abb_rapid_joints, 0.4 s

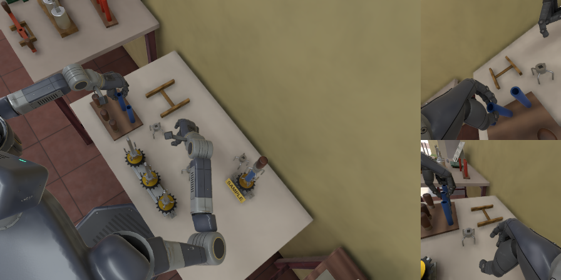R joints 34 42 -76 81 58 -52 12, 506 10 861, -21 37 -90, 87 50 0, 36, tips 15 11 124, 15 82 125, 6 43 74, -10 41 66, -21 39 60. L joints 78 50 -93 98 45 -56 8, 493 287 867, 0 0 -100, -97 22 0, 15, tips 16 -30 124, 24 -58 125, 6 -61 125, -10 -40 63, -21 -39 57. Torso joints 621. Base. Camera 148 -294 1946, 36 16 -92, 60 -79 10
T_ROB_R: MoveAbsJ [33.8,41.8,-75.7,80.8,57.6,-51.6,12.4], vmax, fine, tool0;
T_ROB_R: g_MoveTo 36.1;
T_ROB_R: Set_thumb [15.3,11.5,124.0];
T_ROB_R: Set_index [15.1,82.0,125.2];
T_ROB_R: Set_middle [5.9,43.2,73.8];
T_ROB_R: Set_ring [-10.0,40.5,65.9];
T_ROB_R: Set_little [-21.0,39.2,59.5];
T_ROB_L: MoveAbsJ [78.4,50.2,-93.2,97.5,45.3,-55.7,8.0], vmax, fine, tool0;
T_ROB_L: g_MoveTo 14.6;
T_ROB_L: Set_thumb [15.7,-30.0,124.2];
T_ROB_L: Set_index [23.9,-58.3,125.0];
T_ROB_L: Set_middle [6.1,-60.9,125.2];
T_ROB_L: Set_ring [-9.8,-39.9,63.1];
T_ROB_L: Set_little [-20.9,-39.1,57.1];
Set_torso [621.0];
Set_base [0.0,0.0,0.0];

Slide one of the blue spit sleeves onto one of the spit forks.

T_ROB_R: MoveAbsJ [33.8,41.8,-75.7,80.9,57.6,-51.6,12.4], vmax, fine, tool0;
T_ROB_R: g_MoveTo 36.3;
T_ROB_R: Set_thumb [15.2,11.9,124.0];
T_ROB_R: Set_index [15.2,82.2,125.2];
T_ROB_R: Set_middle [5.9,43.5,73.5];
T_ROB_R: Set_little [-21.3,39.3,59.0];
T_ROB_L: MoveAbsJ [77.9,52.0,-91.8,99.2,46.7,-57.6,8.9], vmax, fine, tool0;
T_ROB_L: g_MoveTo 0.0;
T_ROB_L: Set_thumb [15.9,-41.0,121.3];
T_ROB_L: Set_index [22.8,-52.7,123.2];
T_ROB_L: Set_middle [6.0,-54.4,123.0];
T_ROB_L: Set_ring [-9.7,-40.0,59.1];
T_ROB_L: Set_little [-20.9,-39.9,53.6];
